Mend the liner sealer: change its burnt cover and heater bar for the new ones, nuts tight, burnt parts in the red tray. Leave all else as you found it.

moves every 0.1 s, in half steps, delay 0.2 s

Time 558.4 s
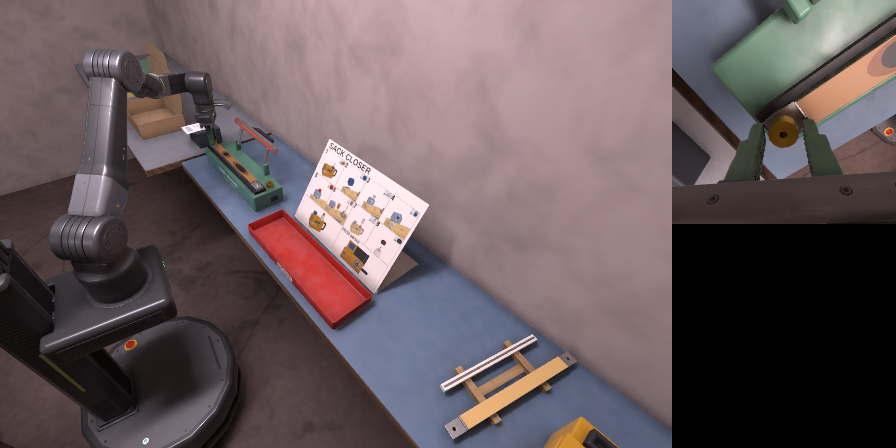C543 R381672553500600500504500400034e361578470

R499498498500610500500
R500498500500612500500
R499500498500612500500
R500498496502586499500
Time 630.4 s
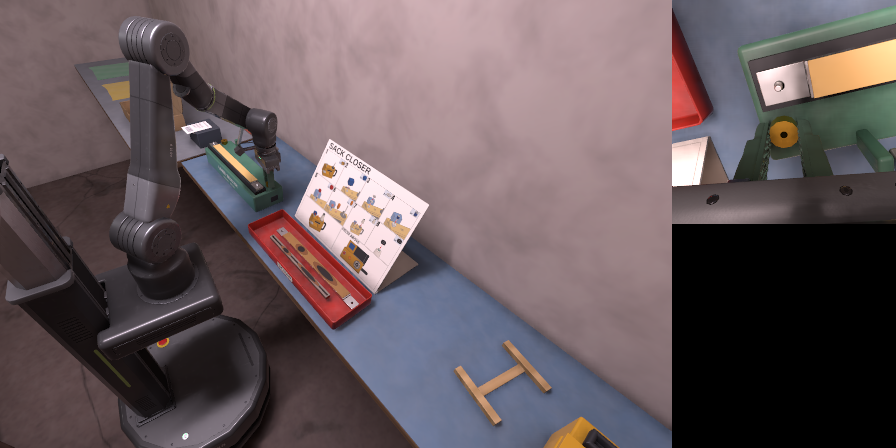C543 R448676490499600500449500586024e407553437

R457472474500440500500
R460490477500446500500
R477506484500468500500
R493518494
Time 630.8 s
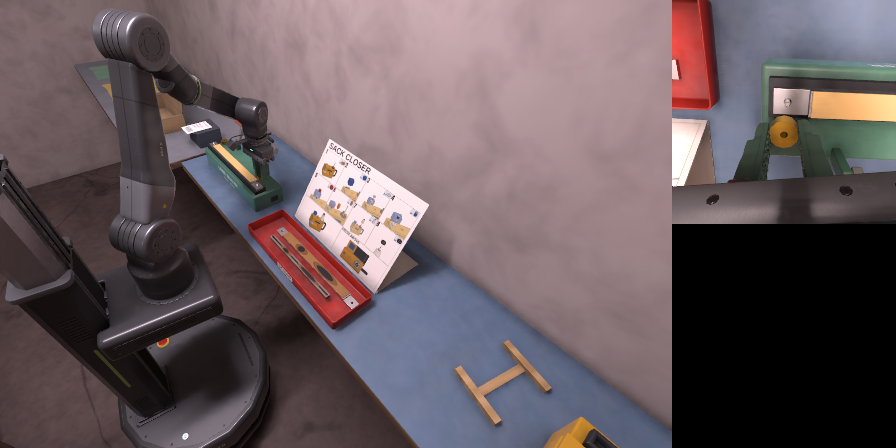C543 R441668486500600500423500564024e401549428

R499522498
R500518500
R500510500
hold
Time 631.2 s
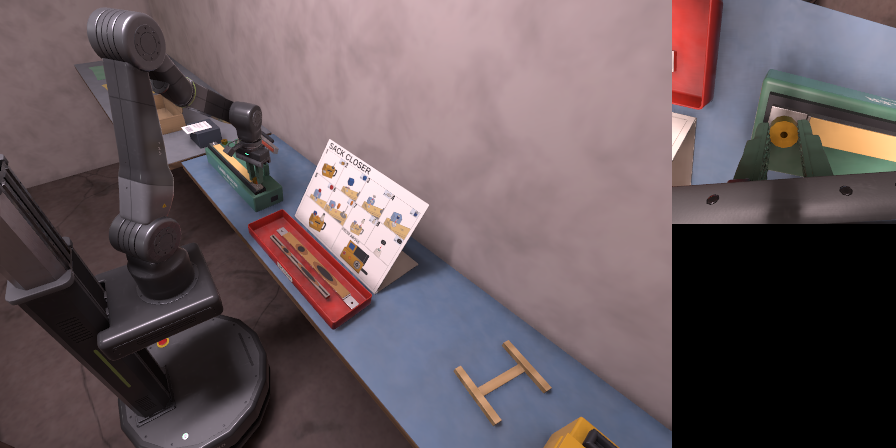C543 R438671484500600500415500553024e400548428

hold
R500500500500546500500
R500500500500592500500
R500500500500610500500
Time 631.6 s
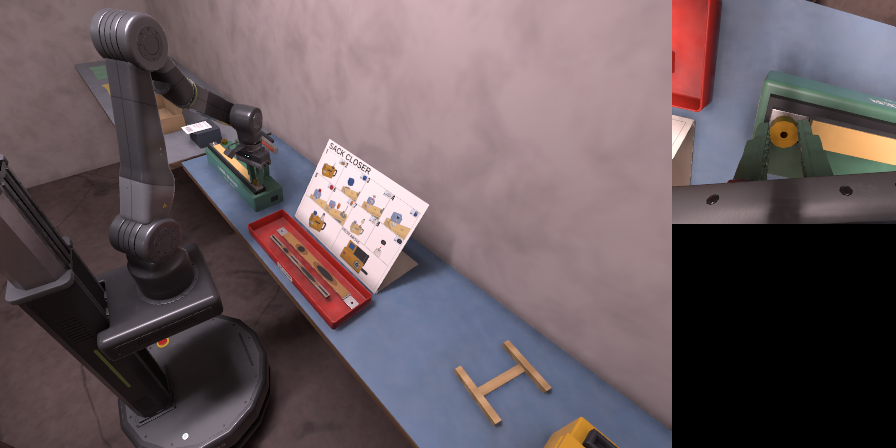C543 R438672484500600500415500553024e401549429

R498500501500612500500
R498500501500612500500
R498500501500612500500
R498500501500614500500
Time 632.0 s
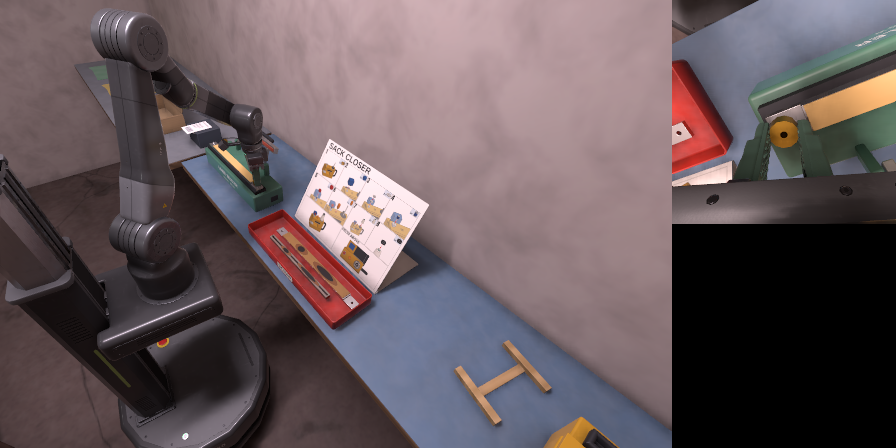C543 R438672484500600499474501596024e401549429

R498500501500614500500
R498500501500612500500
R498500501500612500500
R498500501500612500500
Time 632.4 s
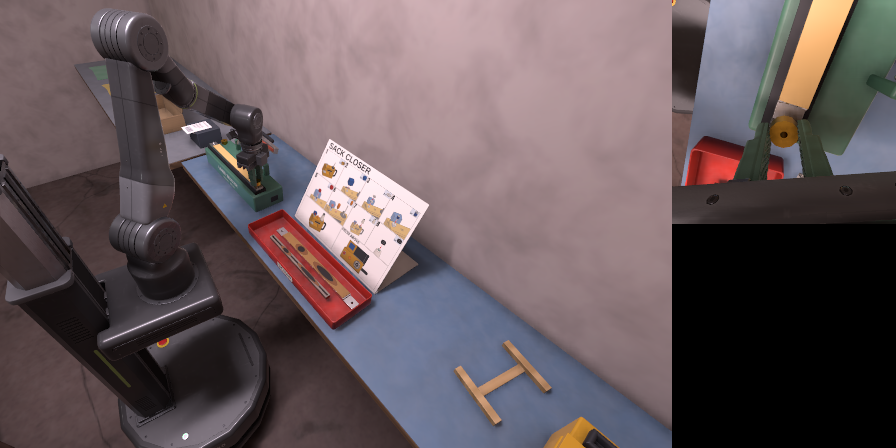C543 R438672484500600500554500584024e401549429

R498500501500612500500
R498500501500612500500
R500500500500612500500
R500500500500612500500
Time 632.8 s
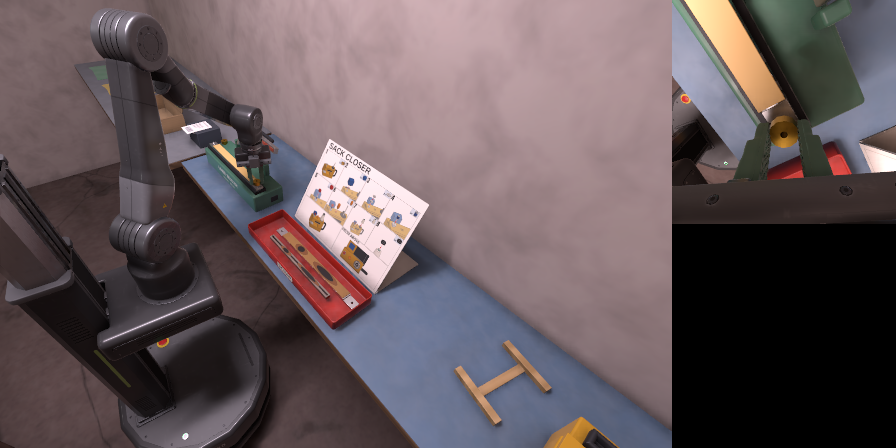C543 R438672484500600500599500516024e401549429

R500500500500612500500
R500498500500612500500
R500498500500612500500
R500498500500610500500
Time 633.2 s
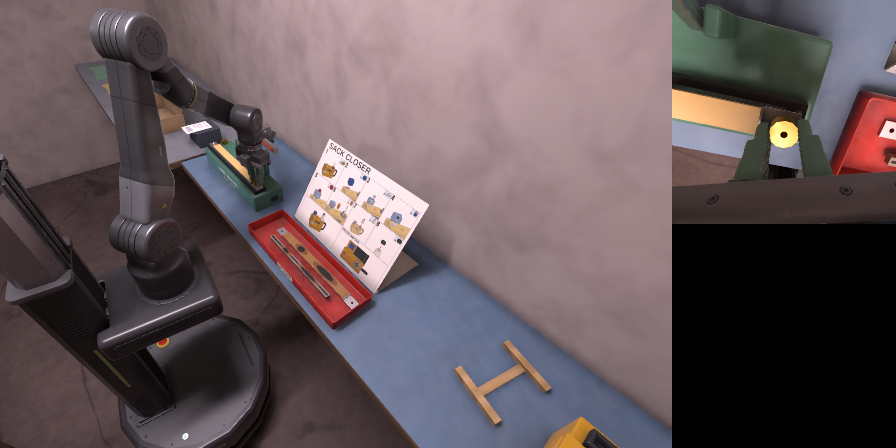C543 R438672484500600500578500437024e401549429

R500498500500610500500
R499498498500610500500
R499498498500610500500
R499498498500612500500
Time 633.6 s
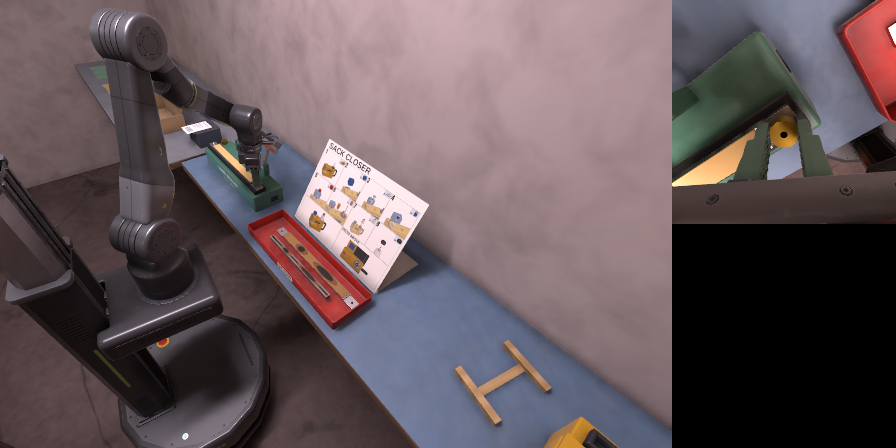C543 R438672484500600500506500400024e401549429

R499498498500612500500
R499498498500610500500
R499498498500610500500
R499498498500612500500
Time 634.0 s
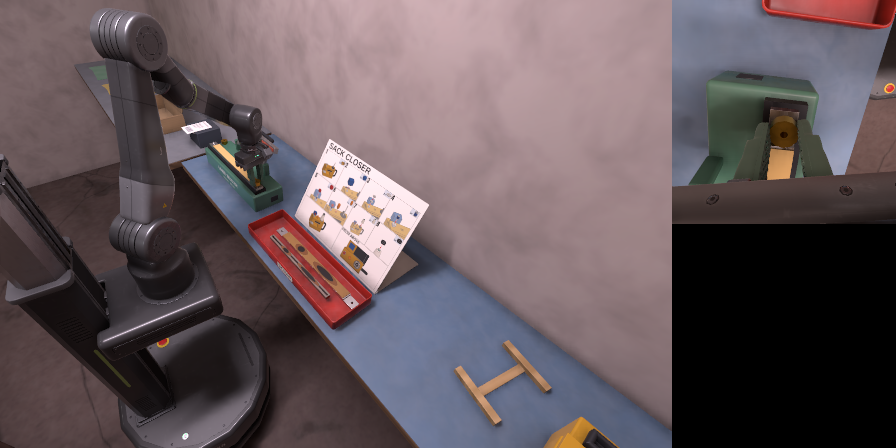C543 R438672484500600500430500429024e401549429

R499498498500604500500
R499498498500564500500
R499498498500522500500
hold
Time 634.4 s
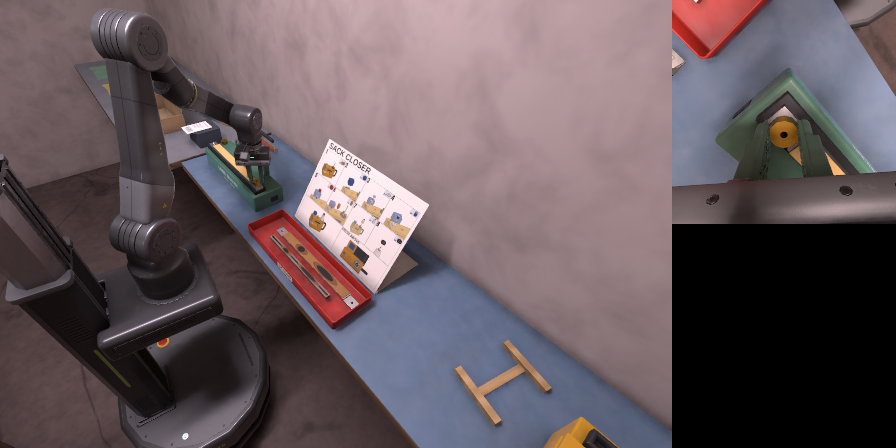C543 R438672484500600500400500502024e401549429

hold
R499498498500500500510
hold
hold
hold
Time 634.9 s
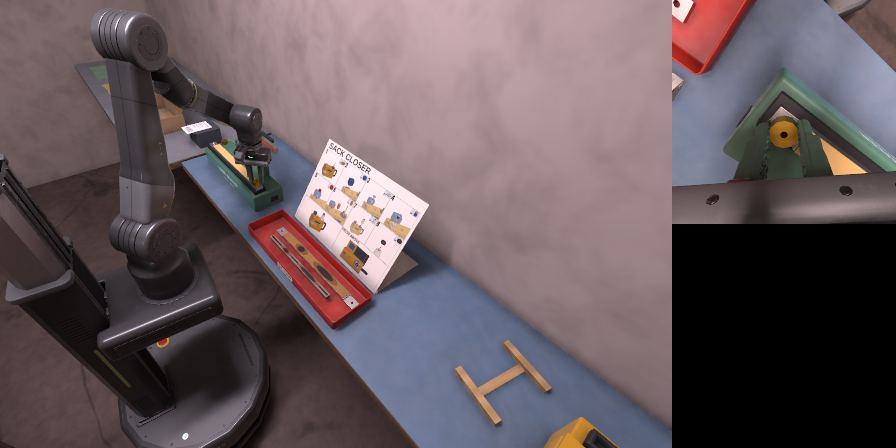C543 R438672484500600500401500512024e401549429

hold
hold
R499500498500476500500
R499500498500432500500
R501500497500400500500
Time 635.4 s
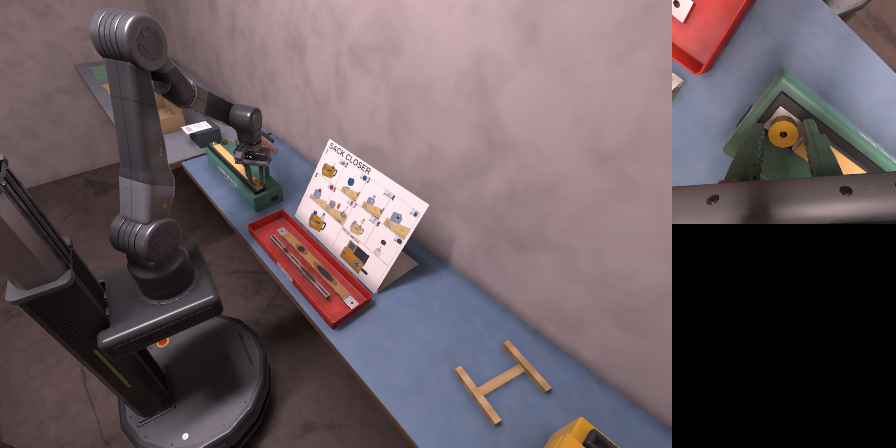C543 R438672484500600500401500512034e401549429

R501498497500390500500
R499498498500388500500
R499498498500390500500
R499500498500390500500
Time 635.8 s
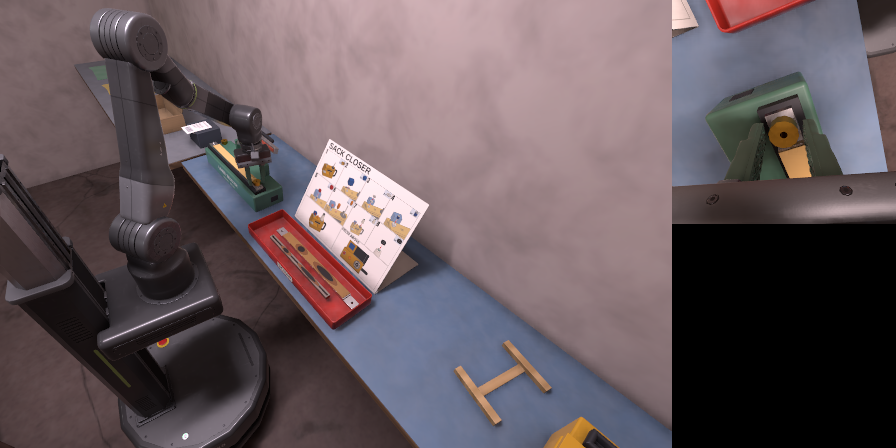C543 R438672484500600500414500450034e401549429

R501500497500390500500
R501500497500390500500
R499498498500388500500
R499498498498388501500
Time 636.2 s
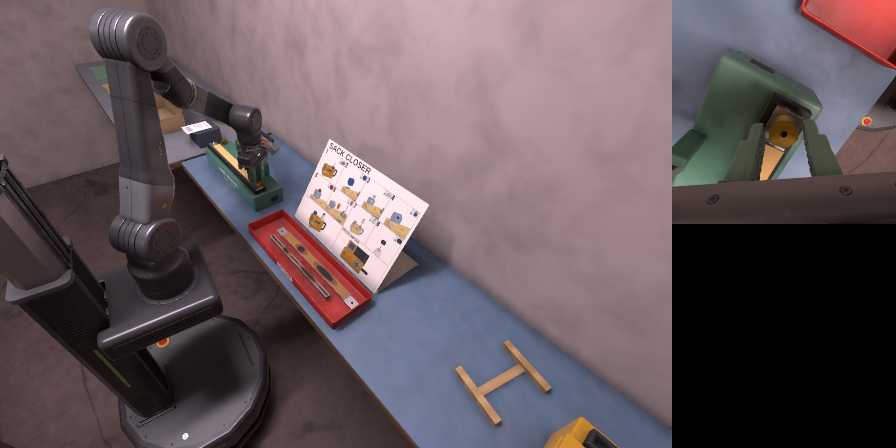C543 R438672484501600500479500402034e401549429

R499498498498390501500
R500500500500390500500
R500500500500390500500
R499500498500390500500
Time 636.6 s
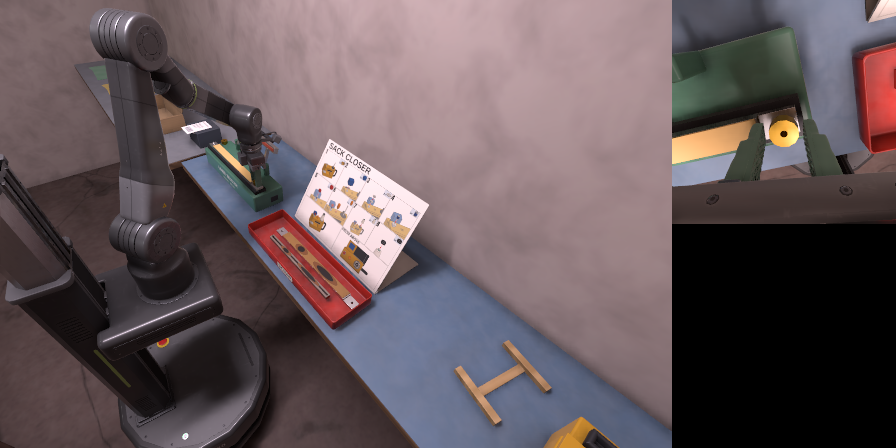C543 R438672484500600500559500419034e401549429

R499498498500388500500
R501498497500388500500
R501498497500390500500
R499498498500390500500
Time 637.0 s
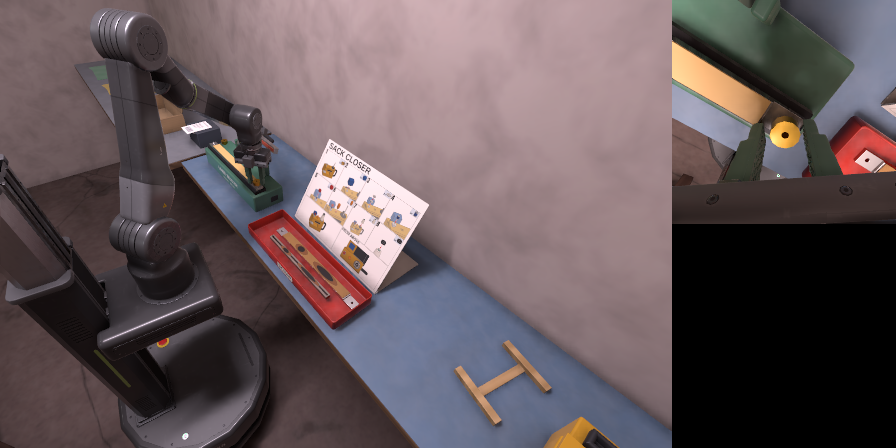C543 R438672484500600500599500490034e401549429

R499498498500390500500
R500500500500390500500
R502500499500390500500
R501500497500390500500
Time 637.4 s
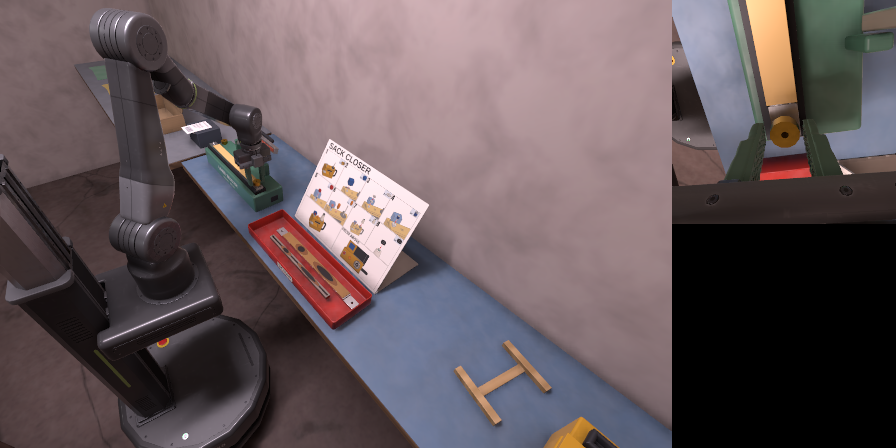C543 R438672484500600500574500567034e401549429

R499498498500388500500
R499498498500388500500
R499498498500390500500
R499500498501390502500
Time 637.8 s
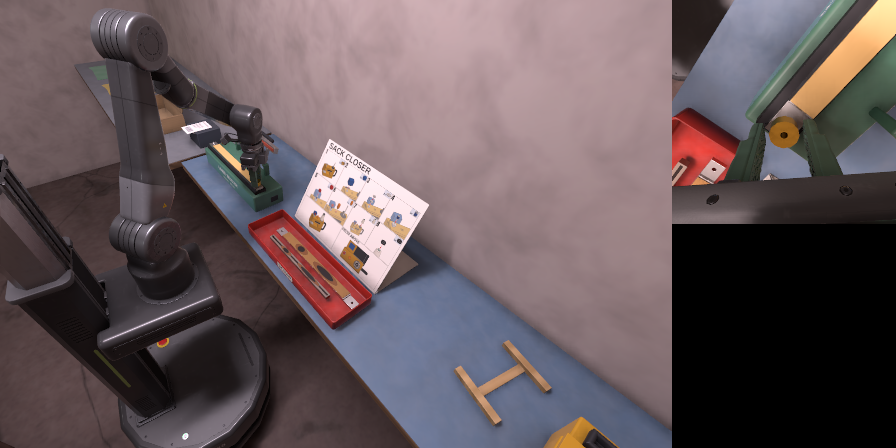C543 R438672484500600500500500600034e401549429

R499500498501390502500
R502498499500414500500
R501498497500458500500
hold
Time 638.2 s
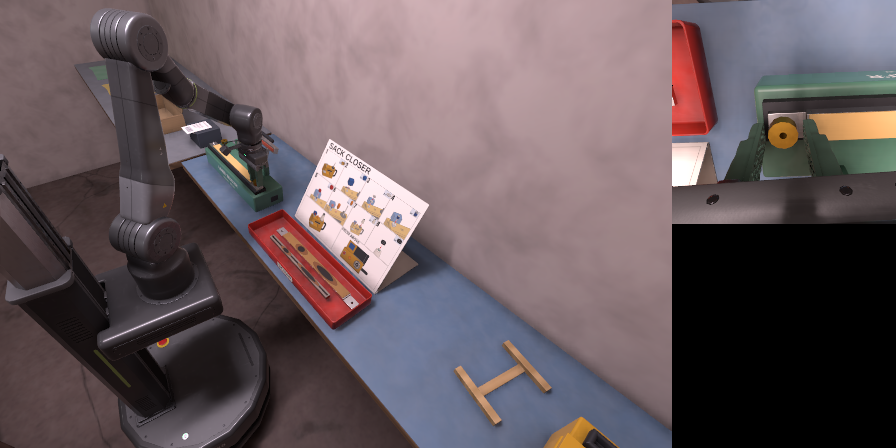C543 R438672484500600500426500567034e401549429

hold
R500498500502500499466
hold
R499500498
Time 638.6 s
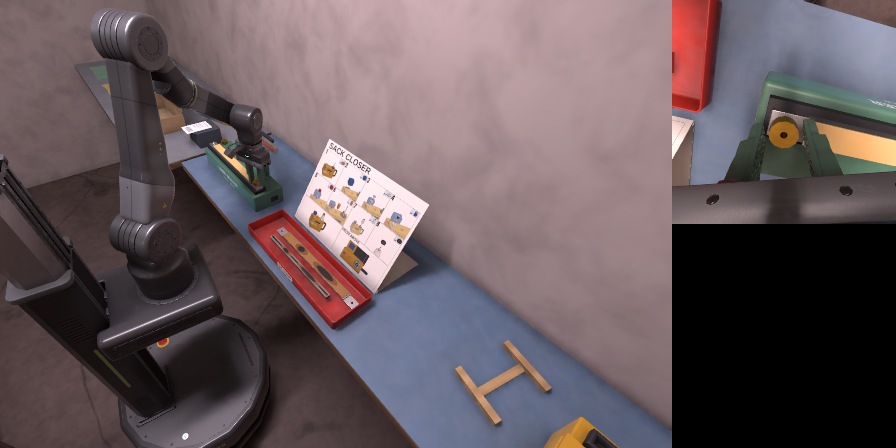C543 R438672484500600500415500552034e401549429

hold
hold
hold
R499500498500526500500
R499500498500570500500
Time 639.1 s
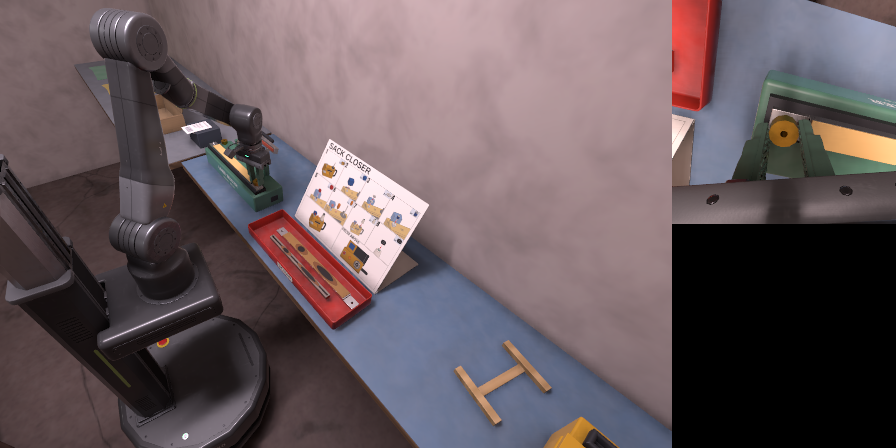C543 R438672484500600500415500552026e401549429

R499500498500600500500
R499500498500610500500
R499500498500610500500
R499500498500610500500
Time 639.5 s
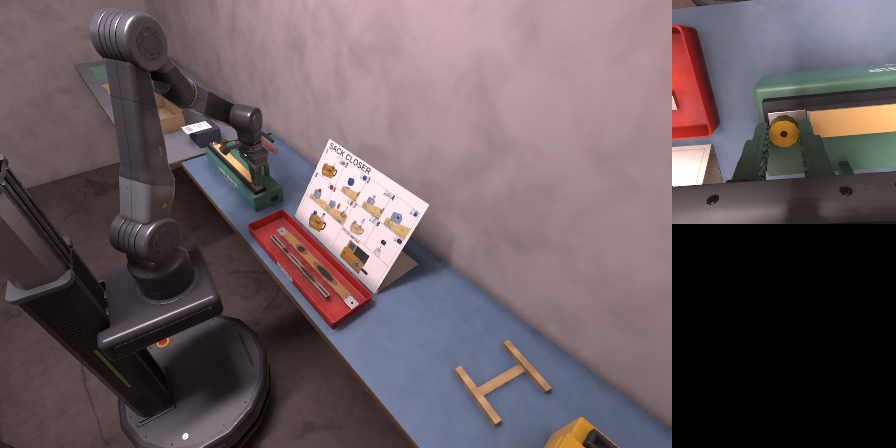C543 R438672484500600500446500584026e401549429

R499500498500612500500
R497500499500612500500
R497500499500610500500
R497500499501610502500
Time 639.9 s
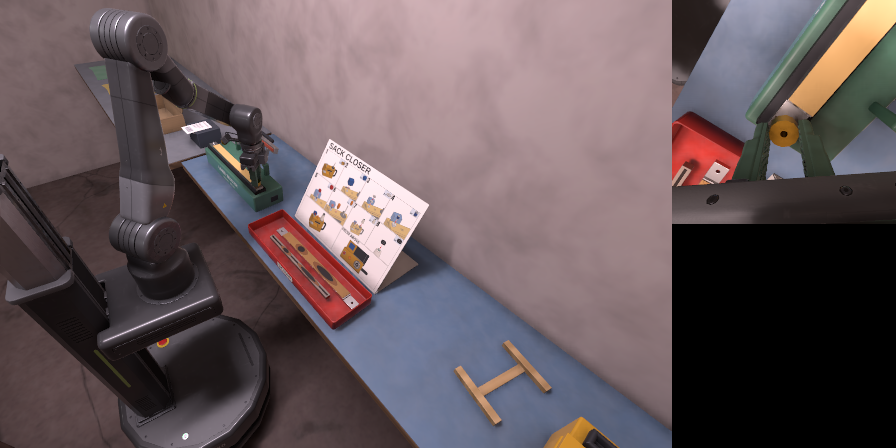C543 R438672484500600500526500597026e401549429

R499500498501610502500
R499500498500610500500
R499500498500612500500
R500500500500612500500
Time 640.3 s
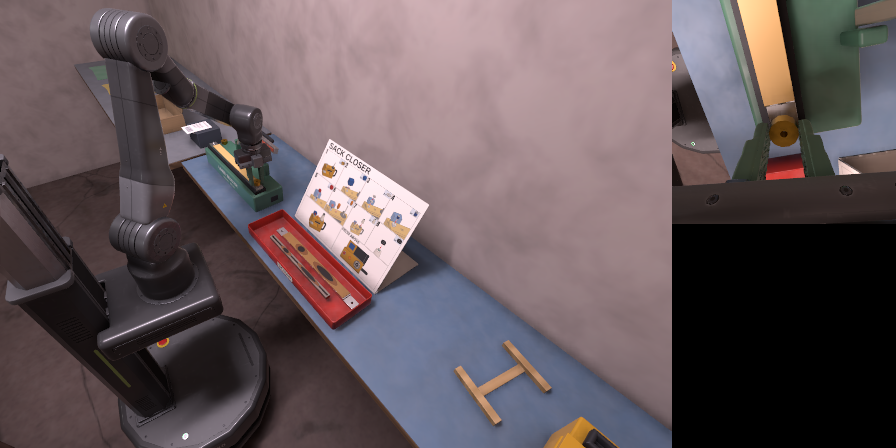C543 R438672484500600500589500546026e401549429

R500500500500610500500
R500500500500610500500
R500500500502612499500
R500500500502612499500
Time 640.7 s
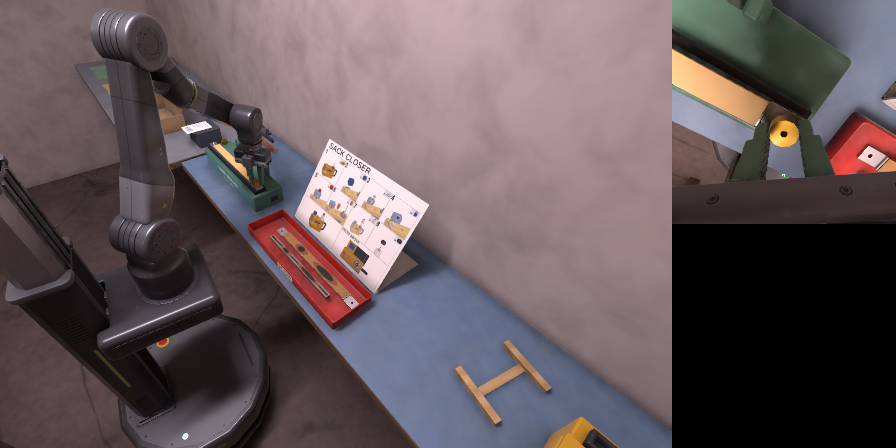C543 R438672484500600500594500465026e401549429

R500500500500610500500
R500500500500610500500
R499500498500610500500
R499500498500610500500
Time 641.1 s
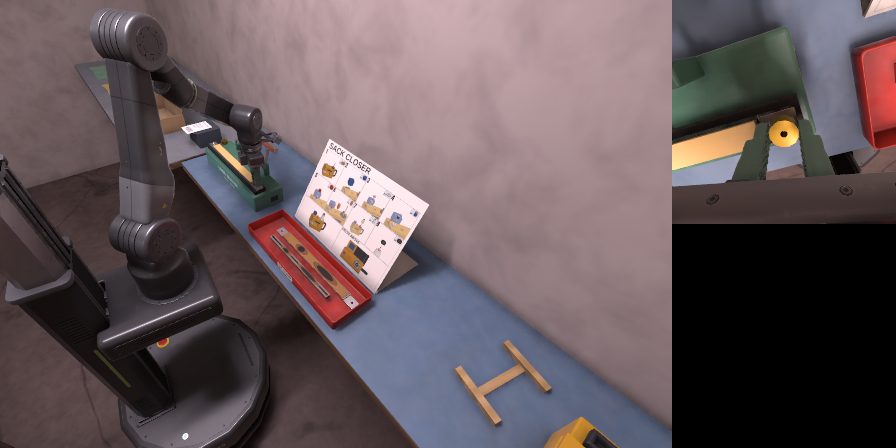C543 R438672484500600500536500407026e401549429

R499500498500612500500
R499500498500612500500
R499500498500610500500
R499500498500610500500
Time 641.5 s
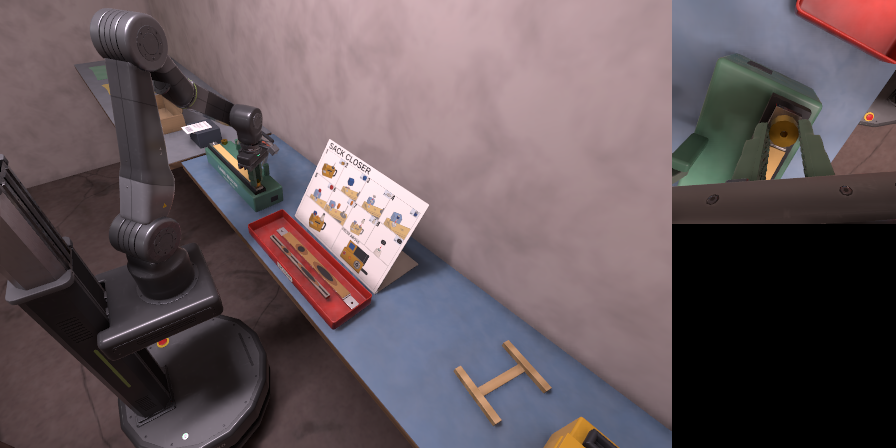C543 R438672484500600500455500411026e401549429

R499500498500612500500
R499500498500612500500
R499500498500586500500
R499500498500540500500
